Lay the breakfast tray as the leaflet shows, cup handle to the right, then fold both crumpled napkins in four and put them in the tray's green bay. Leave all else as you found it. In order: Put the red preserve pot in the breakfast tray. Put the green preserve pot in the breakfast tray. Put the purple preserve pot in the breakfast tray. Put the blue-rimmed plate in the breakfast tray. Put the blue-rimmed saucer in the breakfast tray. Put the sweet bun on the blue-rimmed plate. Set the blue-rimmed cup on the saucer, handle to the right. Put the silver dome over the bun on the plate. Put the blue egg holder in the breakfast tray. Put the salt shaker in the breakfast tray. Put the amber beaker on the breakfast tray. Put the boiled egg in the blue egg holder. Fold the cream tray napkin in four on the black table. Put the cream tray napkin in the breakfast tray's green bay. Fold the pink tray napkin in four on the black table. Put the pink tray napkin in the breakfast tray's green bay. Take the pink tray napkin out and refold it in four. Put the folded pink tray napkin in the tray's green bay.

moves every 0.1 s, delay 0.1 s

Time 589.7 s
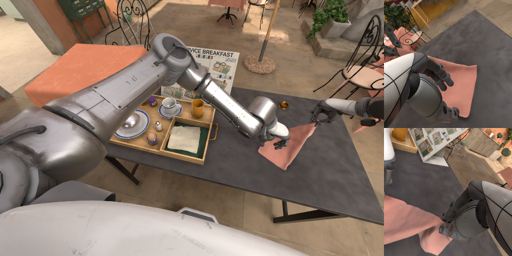C555 R630628346499600502449498586000t517541635i525553635m508551635r489547560e650543243 L586648325501600499401501517042t514478634i526420636m507420636r489456572e483554340 E514554

R504505500499491500500t503526489e497506511 L515502489500514500500e548463475
R504504500499492500500t503526489e497506511 L515500491501513500500e538482479
R503503501500491500500t503526489 L515502487501514500500e514519490
R503504501500490499500t503526489 L515502482500517500500e501545497
R503506501500490499500t503526489 L514504484500517500500
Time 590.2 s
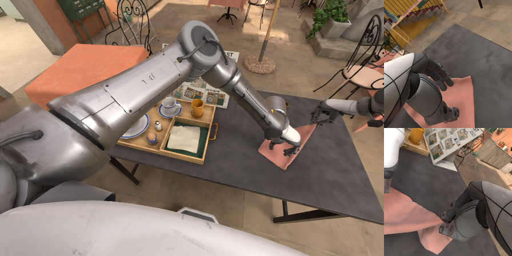C555 R633631346499600502436498577000t517541635i525553635m508551635r489547560e649546247 L595649320501600499409502542042t514478634i526420636m507420636r489456572e496552333 E514554

R504506501500490500500t503526489 L516503485500517500500
R504504501500491500500t503526489 L516502487500515500500e514541482
R504505499500492500500t503526489 L513503487500513501500e516534479
R502503500500494500500t503526489 L508502491500510500500
R500501500500496500500t503527489 L505501494501507500500
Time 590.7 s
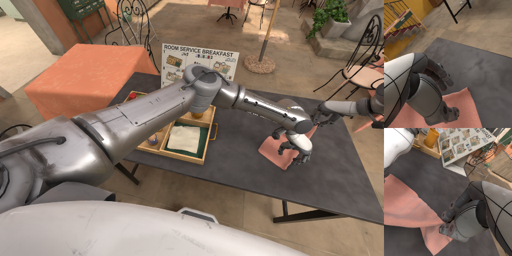C555 R634634347498600502426497567000t517541635i525553635m508551635r489547560e647551251 L602651314501600499422501562042t514478634i526420636m507420636r489456572e501570326 E514554

Rt503527489 L502500497501504500500
Rt503526489
Rt503526489
Rt503526489
Rt503527489
Rt503527489
Rt503527489
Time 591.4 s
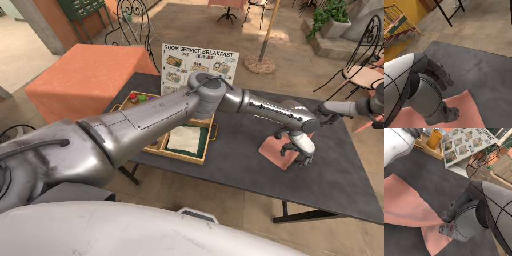C555 R635634347498600502425498567000t517541635i525553635m508551635r489547560e648551251 L603651314500600499423501564042t514478634i526420636m507420636r489456572e503571324 E514554

Rt503526489 L499500497
Rt503526489 L500503496
R499499499t503526489 L502508494500501499500
Rt503527489 L503512493
Rt503527489 L502514493500501499500
Rt503527489 L501515494
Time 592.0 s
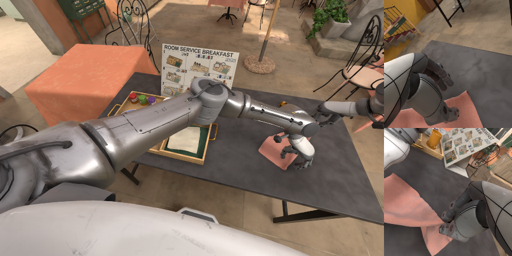C555 R635635347498600502425498567000t517541635i525553635m508551635r489547560e647552251 L605657311501600499424502565042t514478634i526420636m507420636r489456572e505575320 E514554

Rt503526489 L499512497
Rt503526489 L499509497
Rt503526489 L498504499
Rt503527489
Rt503527489
